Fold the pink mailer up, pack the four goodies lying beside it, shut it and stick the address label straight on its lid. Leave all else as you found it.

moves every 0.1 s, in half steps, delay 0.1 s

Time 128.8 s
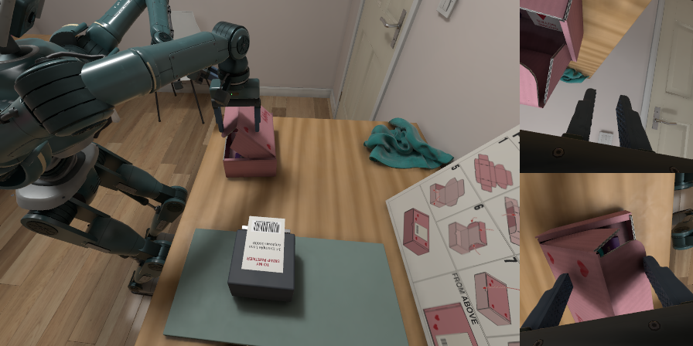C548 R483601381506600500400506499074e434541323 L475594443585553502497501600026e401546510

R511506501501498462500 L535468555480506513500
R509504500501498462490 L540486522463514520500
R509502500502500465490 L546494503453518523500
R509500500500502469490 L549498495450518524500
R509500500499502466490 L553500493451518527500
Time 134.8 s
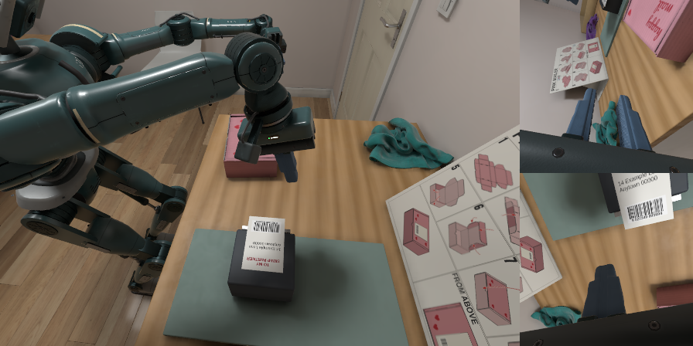C548 R514585324531595495406532515000e427543301 L515589446525526407493597525026e426576496

hold
R500502500
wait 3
R499500502
hold
hold
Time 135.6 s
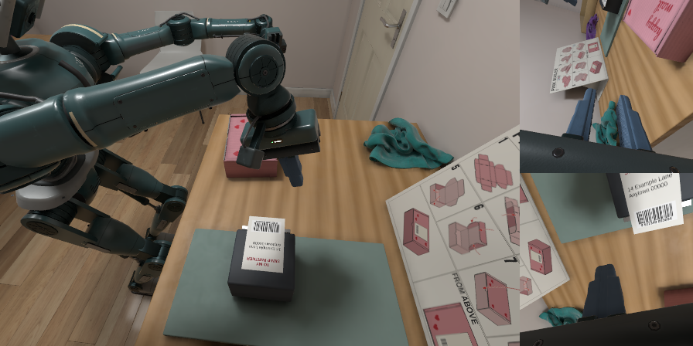C548 R515585323532595495407533516000e427544301 L515589446525526407493597525026e426576496

hold
B500500496
B500501484
B500501467
B500502452
B500503442
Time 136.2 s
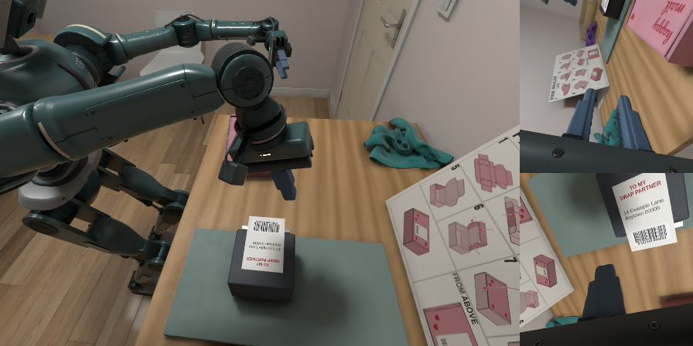C548 R508584309531595492409533524000e419544295 L519589432516526405495597526026e435576489

B499503436
B499503436
B499503442
B500502453
B500502466
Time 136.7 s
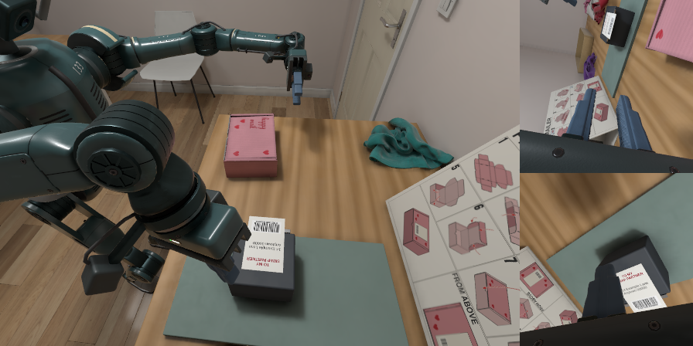C548 R485584278529595485416533544000e395544284 L524589394494526404501597526026e455576469

B500501482
hold
hold
hold
hold
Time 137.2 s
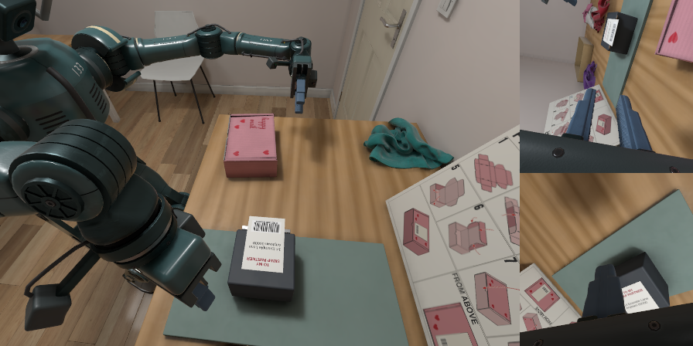C548 R481584274528595484418533547000e391544283 L524589389491526404502597526026e457576466

L498500495
L492502476
L484504452
L474506427
L467508410
